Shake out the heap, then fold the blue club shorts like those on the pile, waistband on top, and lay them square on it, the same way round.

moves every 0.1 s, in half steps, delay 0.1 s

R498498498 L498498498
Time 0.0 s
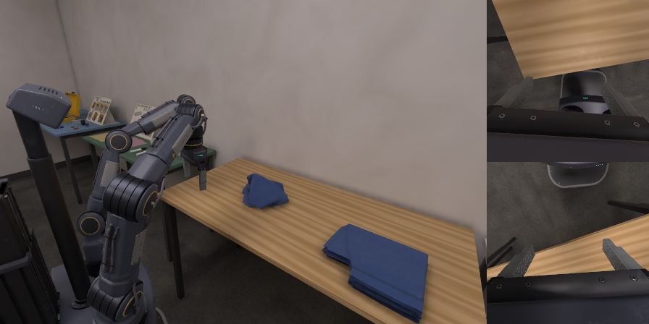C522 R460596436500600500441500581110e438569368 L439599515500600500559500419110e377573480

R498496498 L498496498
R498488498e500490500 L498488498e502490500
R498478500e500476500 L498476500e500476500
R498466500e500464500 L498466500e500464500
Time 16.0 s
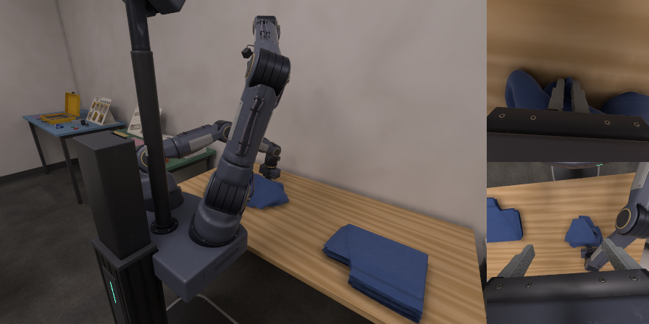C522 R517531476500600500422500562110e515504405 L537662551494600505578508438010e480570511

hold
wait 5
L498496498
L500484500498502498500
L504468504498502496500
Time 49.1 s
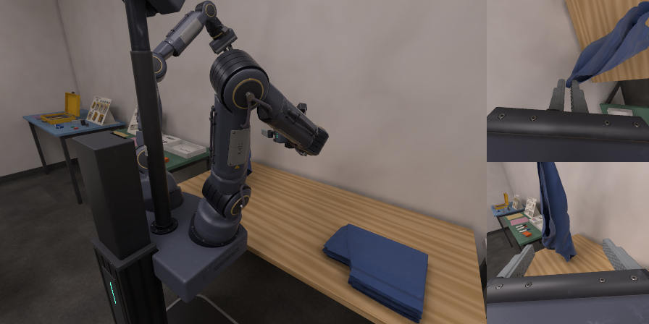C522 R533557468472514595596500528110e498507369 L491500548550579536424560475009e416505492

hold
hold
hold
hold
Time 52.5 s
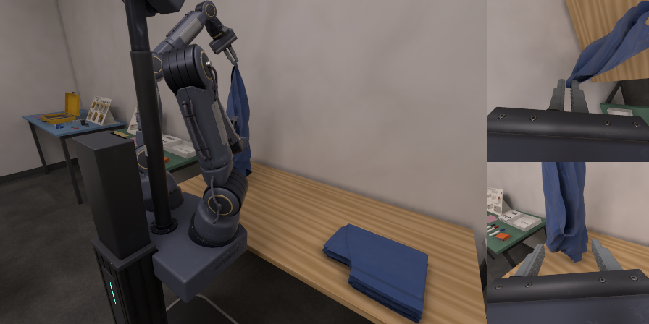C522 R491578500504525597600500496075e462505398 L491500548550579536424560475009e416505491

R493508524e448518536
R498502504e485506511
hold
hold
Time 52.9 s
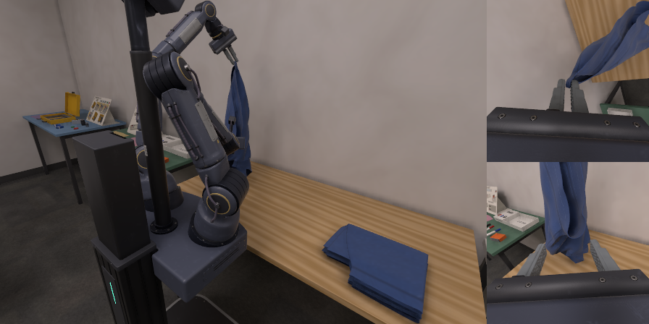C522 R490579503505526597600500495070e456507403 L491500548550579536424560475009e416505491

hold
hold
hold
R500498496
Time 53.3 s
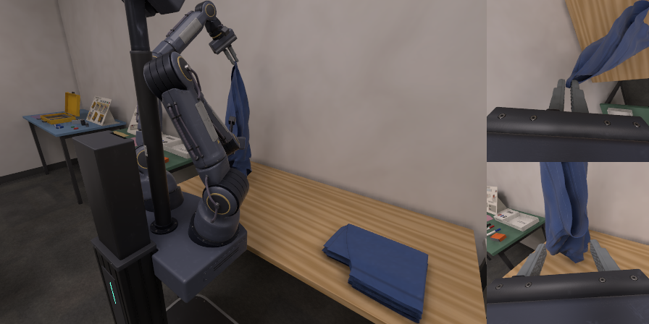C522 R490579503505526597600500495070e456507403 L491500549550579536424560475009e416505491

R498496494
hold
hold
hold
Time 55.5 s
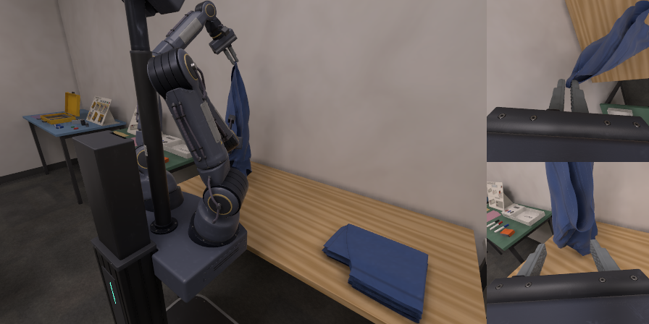C522 R485581500497535594599510499070e464505393 L491500548550579536424560475009e416505491

R474512465473494519500e581488444
R482514461471498515500e593492448
R494514464473502511500e602496459
R506514466476506509500e612500471
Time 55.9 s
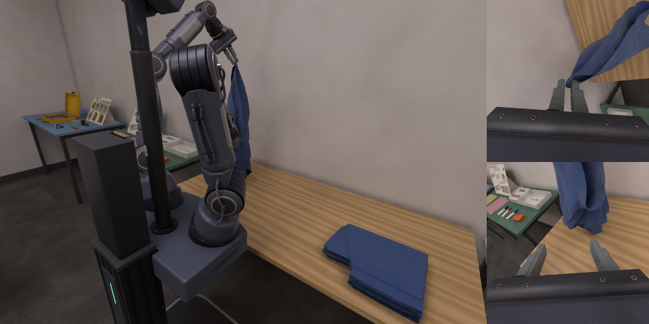C522 R480583493489552585597522498070e483503382 L491500548550579536424560475009e416505491

R519512475478510503500e617504484
R531508485484514499500e620510500
R538500500492518496500e613514518
R539494512500522496500e609516533
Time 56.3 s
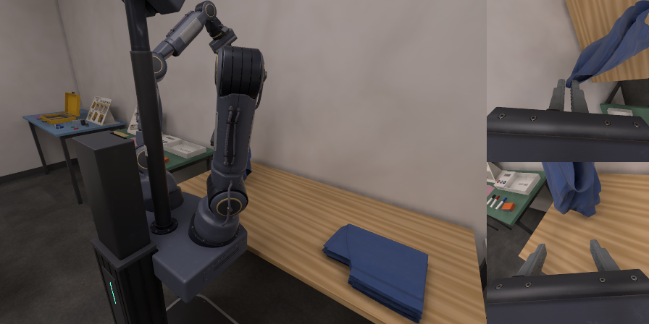C522 R485586489495563578596524488070e507505382 L491500548550579536424560475009e416505491

R537490524506522496500e596518547
R532484534512522497500
R524478537518520497500
R514476539520518499500
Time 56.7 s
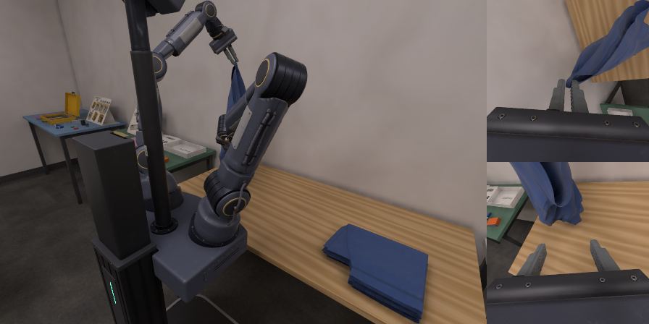C522 R492583495508558581594523474070e526509393 L491500548550579536424560475009e416505491

R506476536522514501500
R500478534522512503500
R499480526520508503500
R495484520514506503500
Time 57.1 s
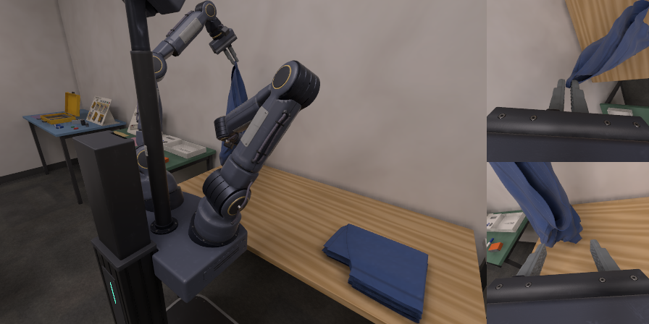C522 R494579503516546587591528469070e533513405 L491500548550579536424560475009e416505491

R495490512510504502500
R498494504
hold
hold
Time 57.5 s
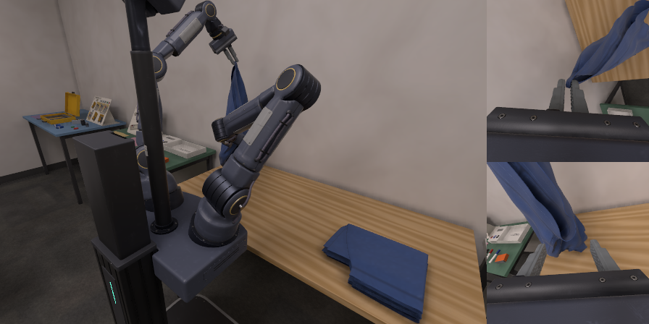C522 R493577505517541590589532468070e534513408 L491500548550579536424560475009e416505491

hold
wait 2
R498500500
R500504510
R501510524
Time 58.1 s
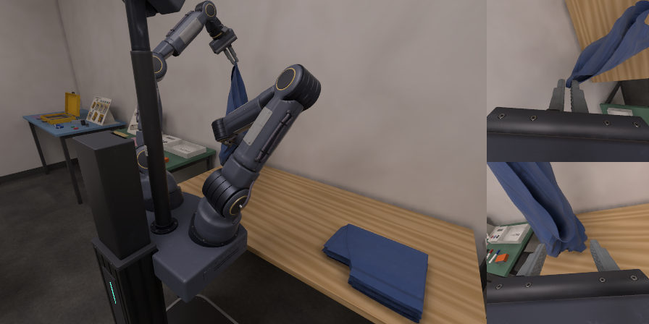C522 R493577506517541590590531469070e535514410 L491499548550579536424560475009e416505491

R504516540
R505522552
R505524556500498498500
R503524556
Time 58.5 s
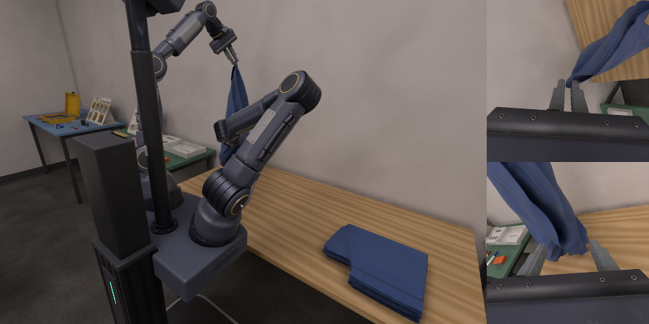C522 R495581515517541590590531469070e540520423 L491500548550579536424560475009e416505491

R504518544
R502512532
R501506514
hold
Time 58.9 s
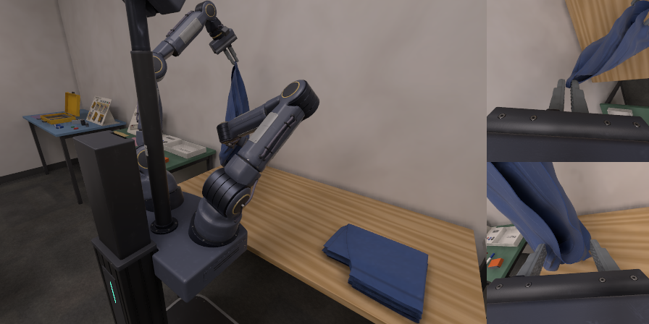C522 R496585524517541590590531469070e541525430 L491500548550579536424560475009e416505491

R498498498
R498498498502500500488
hold
R498500498500500500500
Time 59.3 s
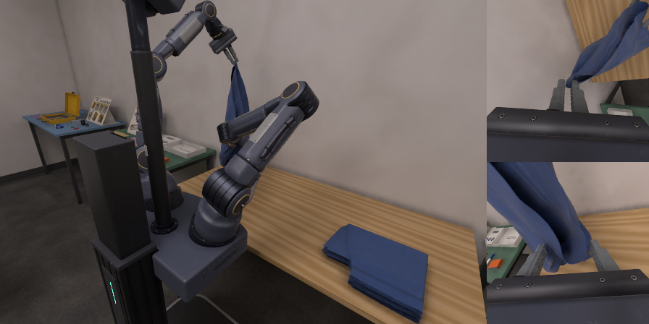C522 R495585524517540590590531469070e541525431 L491499548550579536424560475009e416505491

hold
hold
hold
R500498498500500500490
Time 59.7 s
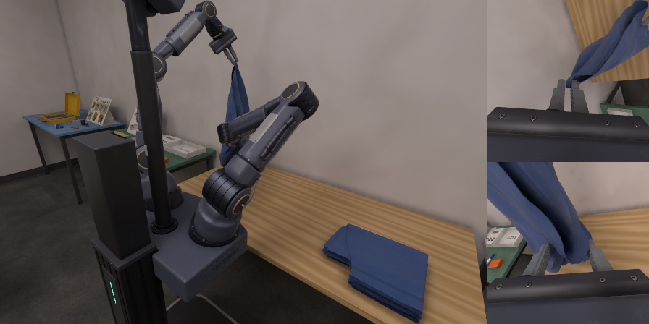C522 R495585524517541590590531469058e541525431 L491500548550579536424560475009e416505491

hold
R500498498500500500497
hold
R498498498500500500490
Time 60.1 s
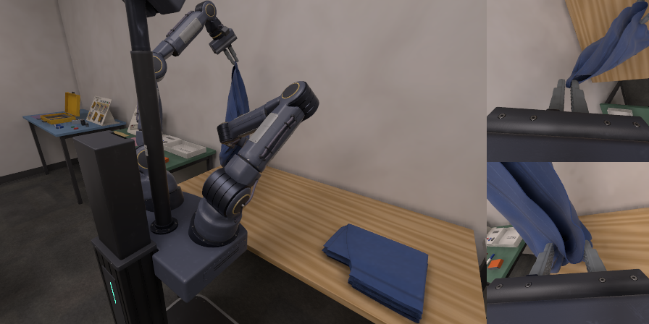C522 R495585524517541590590531469045e541525431 L491500548550579536424560475009e416505491

hold
hold
hold
R500498496500500500490
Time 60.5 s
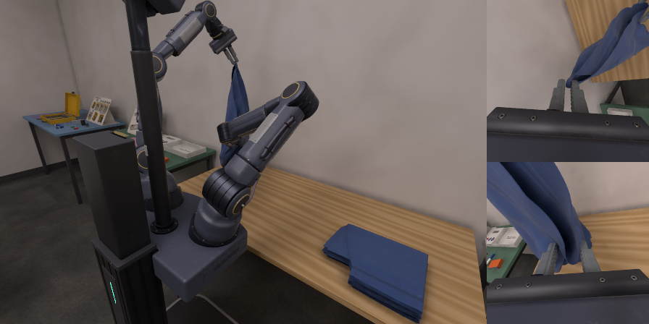C522 R495585525517541590590531469035e541525431 L491500548550579536424560475009e416505491

R500498496500500500490
R498500498500500500497
R498500498
hold
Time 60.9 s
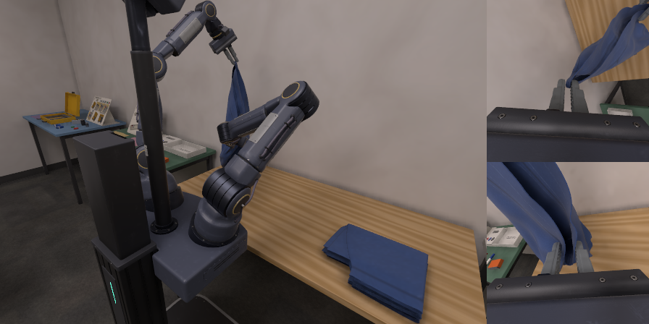C522 R495585524517541590590531469022e541525431 L491500548550579536424560475009e416505491

R500498498500500500490
hold
hold
hold
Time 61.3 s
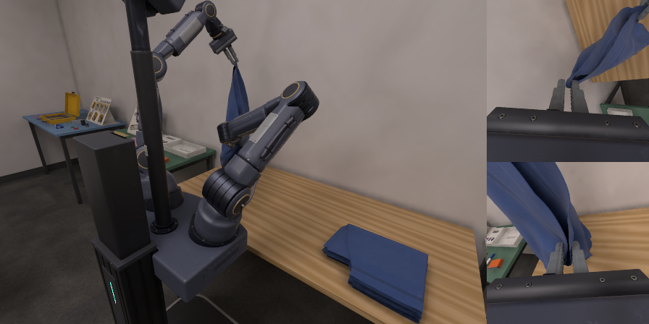C522 R495585524517541590590531469012e541525431 L491500548550579536424560475009e416505491

hold
hold
hold
hold
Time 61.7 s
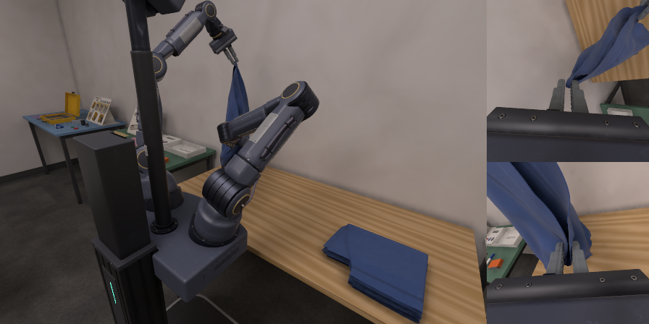C522 R495585524517541590590531469012e541525431 L491500548550579536424560475009e416505491

hold
hold
hold
hold
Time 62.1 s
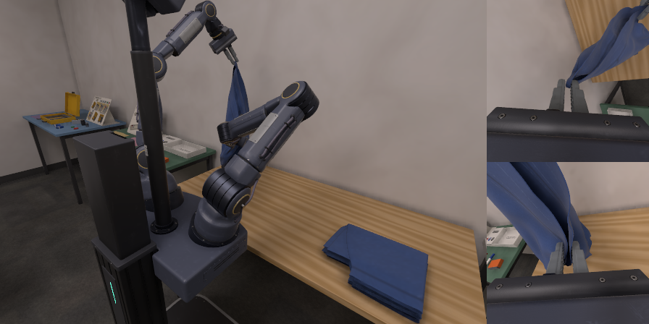C522 R495585524517541590590531469012e541525431 L491500548550579536424560475009e416505491

hold
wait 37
R498498498502500500494
R498498498502500500494
R498500498500500500494
